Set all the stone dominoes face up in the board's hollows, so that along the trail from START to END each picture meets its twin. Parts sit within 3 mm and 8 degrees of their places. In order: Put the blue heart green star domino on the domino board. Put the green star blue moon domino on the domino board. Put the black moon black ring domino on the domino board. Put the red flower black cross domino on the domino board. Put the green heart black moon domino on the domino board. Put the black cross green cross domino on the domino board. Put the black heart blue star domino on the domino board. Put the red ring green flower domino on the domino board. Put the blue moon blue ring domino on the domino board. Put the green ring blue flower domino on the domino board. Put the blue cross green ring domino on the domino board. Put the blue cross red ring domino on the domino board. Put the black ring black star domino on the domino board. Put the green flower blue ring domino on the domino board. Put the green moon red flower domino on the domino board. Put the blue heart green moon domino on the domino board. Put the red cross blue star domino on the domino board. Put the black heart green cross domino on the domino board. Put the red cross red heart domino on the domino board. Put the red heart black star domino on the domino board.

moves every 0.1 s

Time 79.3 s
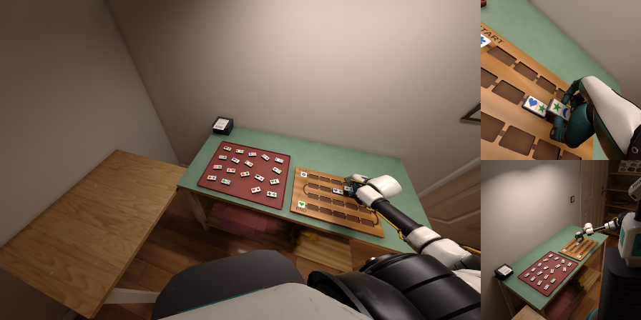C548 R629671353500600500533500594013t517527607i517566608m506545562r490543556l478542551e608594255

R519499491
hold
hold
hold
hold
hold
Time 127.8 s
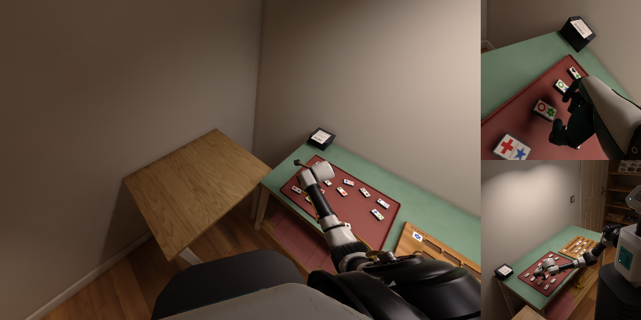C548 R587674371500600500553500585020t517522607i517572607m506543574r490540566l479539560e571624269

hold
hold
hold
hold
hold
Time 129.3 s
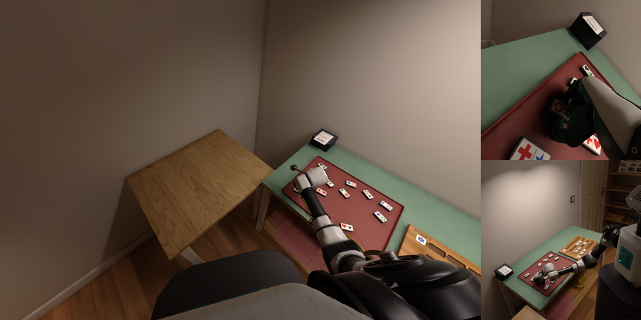C548 R585684372500600500553500585014t517526606i517567608m506543574r490540566l479539560e566625271

Rt501502499i501497498m500500497r500500497l500500498
Rt501504498i501494497l500500497
Ri501495498m500500497r500500497
Rt500506499i501494499m500500497r500500497l501500497
Rm500500497r500500497
Rm500500497r500500497l500500498
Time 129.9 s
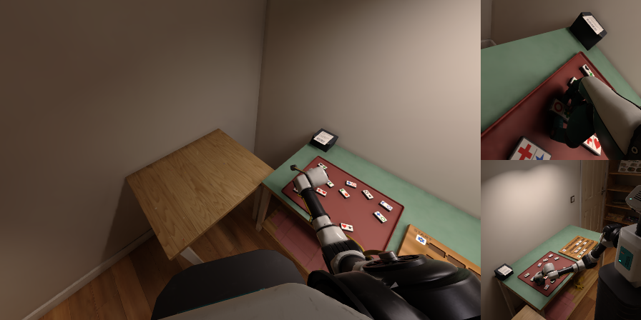C548 R585684372500600500553500585013t517527606i518566608m506544569r490540561l479539555e566625271

R499499500t500506498i501494498m500500497r500500497l500500498
R498499500
Rm500500497r500501498l500501498
hold
hold
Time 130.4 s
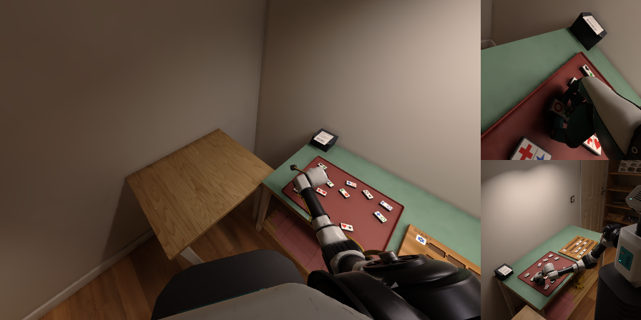C548 R585683372500600500553500585013t517527606i518566608m506544565r490540558l479540553e565625272

R499493500m500501498r499501499l500501499
R500485499500499500500
R506478498500496500500
R515475494500492500500r500501499l500501499
R527473490500486500500
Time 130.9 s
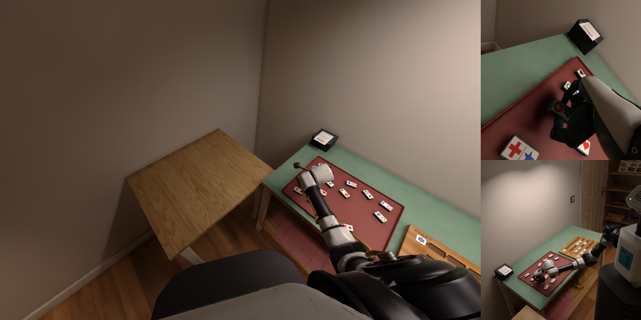C548 R587678372500600500550500587013t517527606i518566608m506545563r490541557l478541552e572624269

R536474487500481500500
R538484487500479500500
R534495488500481500500
R525500491500486500500
R516499494500491500500
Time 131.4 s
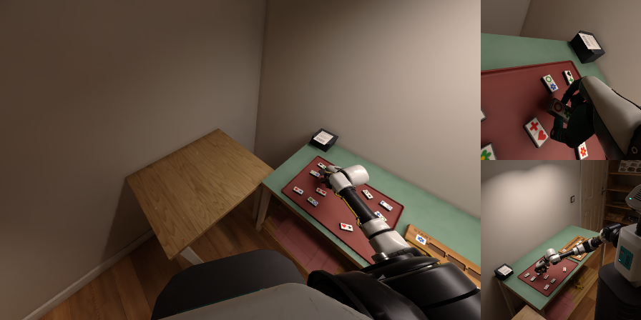C548 R605671366500600500519500598013t517527606i518566608m506545563r490542556l478542551e594610262

R506499497500495500500
hold
hold
R500498500
hold
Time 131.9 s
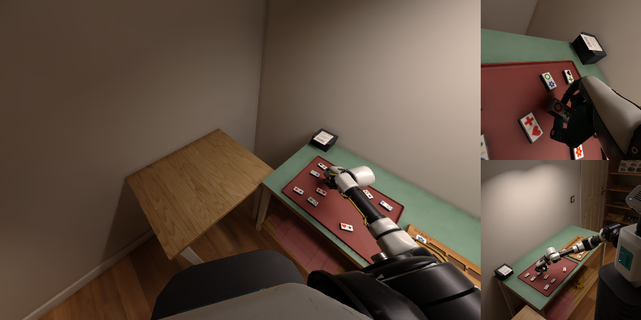C548 R607671365500600500514500599013t517527606i518566608m506545563r490542556l478542551e596608262

B500498497
B500494489
B501487477
B501479464
B501472452
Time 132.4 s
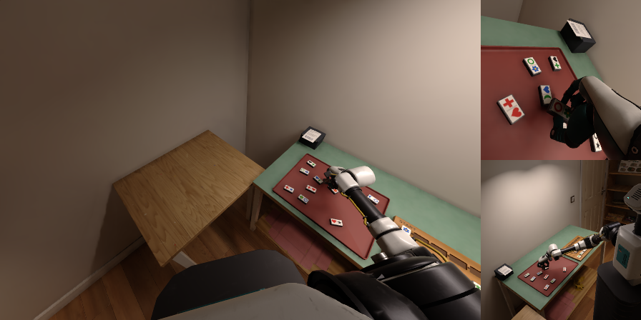C548 R608671365501600500514500599013t517527606i518566608m506545563r490542556l478542551e598608263

B501467442
B501462433
B500459427
B500457423
B500455421
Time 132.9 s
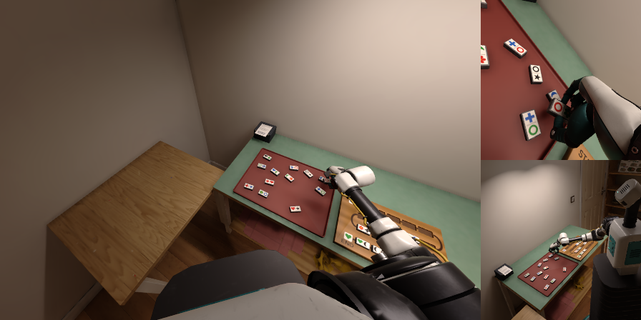C548 R607671365500600500514500599013t517527606i518566608m506545563r490542556l478542551e593608264

B500455421
B500457423
B500459428
B501463435
B501467441
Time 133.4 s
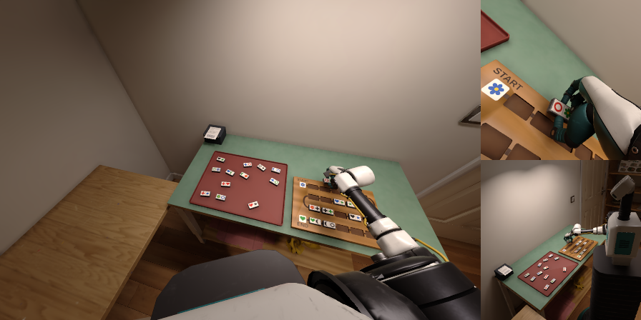C548 R606671365500600500514500599013t517527606i518566608m506545563r490542556l478542551e595608262

R498498499 B501473451
B501479464
B501486475
B500493488
hold
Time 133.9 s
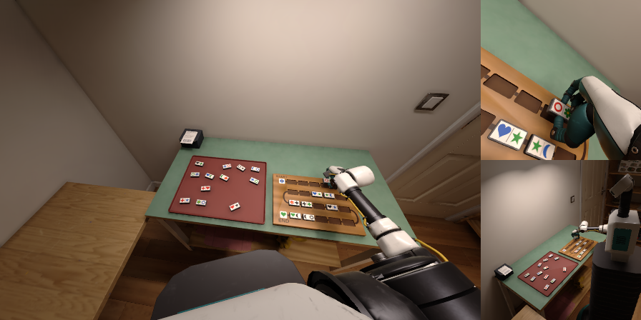C548 R606671365500600500514500599013t517527606i518566608m506545563r490542556l478542551e595608262

hold
hold
hold
hold
R502503499
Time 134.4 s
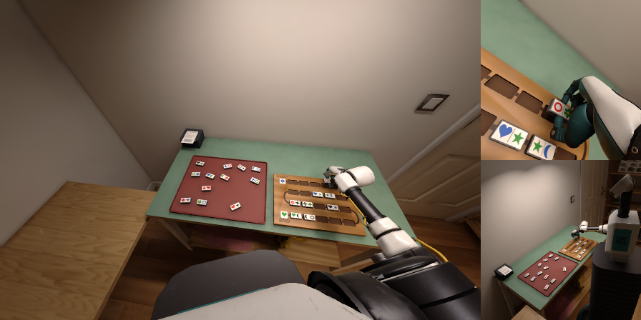C548 R607671365500600500514500599013t517527606i518566608m506545563r490542556l478542551e596608262

R503507499500500501500
R502511499
R501511500501500501500
R500510500
R499508499
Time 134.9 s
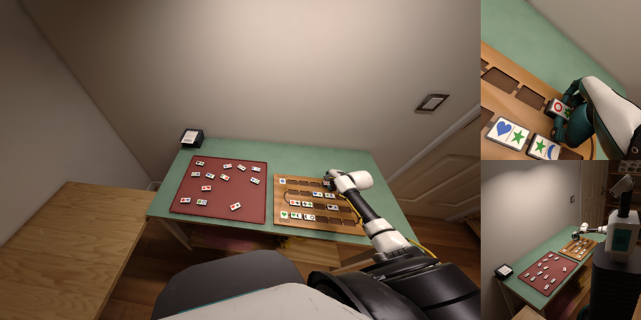C548 R608677365498600500514500599013t517527606i518566608m506545563r490542556l478542551e593611263

R499506499
R499505499
R499504500
R499504500
hold
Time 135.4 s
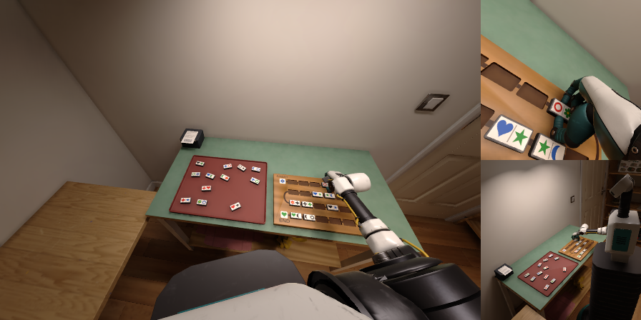C548 R608680365499600501514500599013t517527607i518566608m506545563r490542556l478542551e591612264

Rt501506498r500501499
hold
hold
Rt500503499i500497499
R499499499t499500500i500499500
R499498499t500498500i500502500
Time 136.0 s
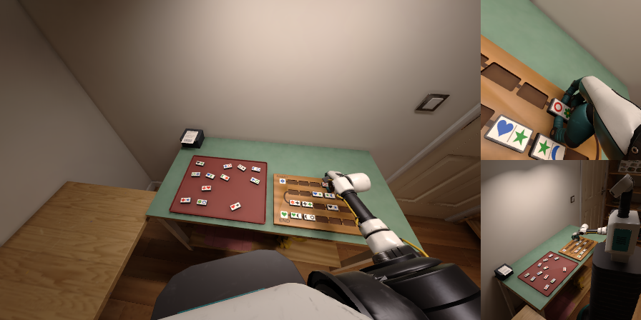C548 R608680366499600501514500599013t517527607i518566608m506545563r490543555l478542551e591612264

R499497499t500497500i500503500
R499492499t500497500
R498487500t500499500
R490481502t499497500i499503500m500500502r500499502l500499501
R480478506m500499506r500499504
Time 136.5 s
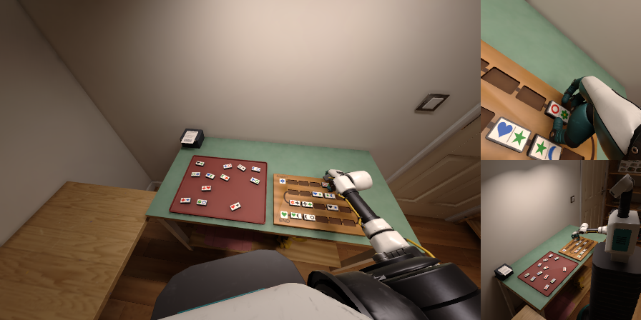C548 R607676366499600500514500599018t517524607i517570608m506545563r490542556l478542551e593611263

R466480511500501500500m500498507r500498507l501498505
R453486515499502500500m500499507l501499503
R444491518499502500500m500500505r500500503l501499506
R441494519500502500500r500500502
R440497519500503500500m500501502r500500502l500499504
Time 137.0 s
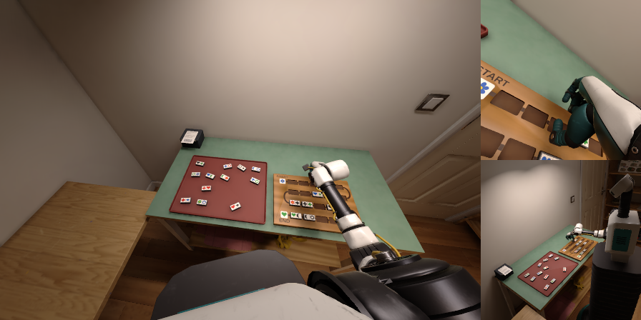C548 R584670373499600500517500599020t516522607i517572608m506543573r490541563l479540558e578620268

R441498519500503499500r500500502
R440499519500502499500m500500501r500500502
R441500518500502499500
R441502518500502500500
R440503519500502500500
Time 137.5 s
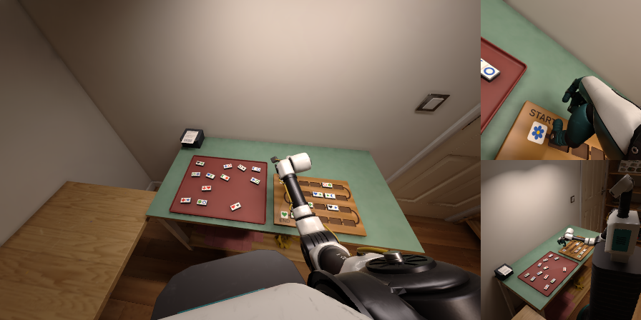C548 R554671383499600500522500598021t516522607i517572608m506543574r490540566l478539560e549627279

R440503519500503500500
R441503518
R445504516501502499500
R451505514501502499500
R463504511
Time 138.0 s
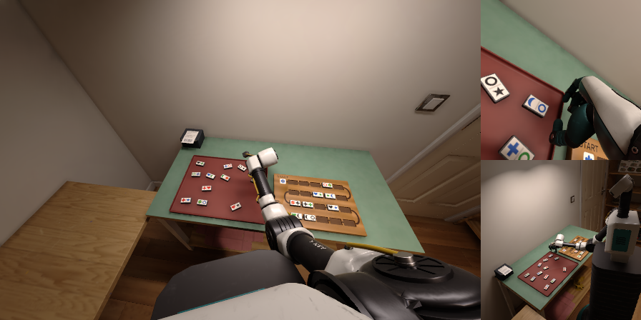C548 R526674392500600500526500597021t516522607i517572608m506543574r490540566l478539560e526621289

R476502507500501500500
R488500503
hold
hold
hold
hold
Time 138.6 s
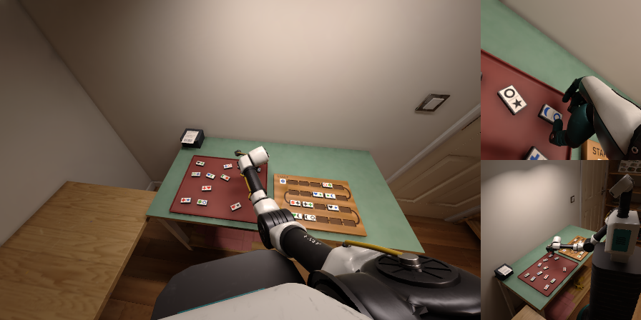C548 R519674394500600500527500596021t516522607i517572608m506543574r490540566l478539560e522619291

hold
R500498498
R501498498
hold
hold
hold
